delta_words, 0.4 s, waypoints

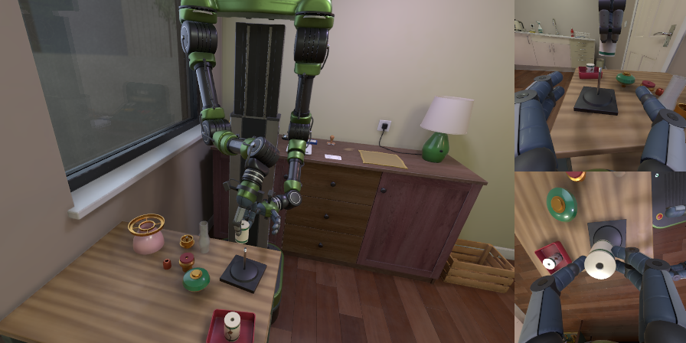R -17 469 631, -11 99 -6, 37 10 93, 32, tips 0 -25 145, 12 23 146, -12 24 147. L 38 545 751, -32 0 -95, -95 0 32, 105, tips 0 62 146, 12 -61 147, -12 -61 147. Base. Camera 1420, 2 41 91, 100 -6 0

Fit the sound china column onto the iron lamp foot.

R right 13 down 27 near 1 ccw 2 close 15t500512496i500490497m500489497 L right 0 tipaway 0 open 1t500500500i500500500m500500500 B500500500
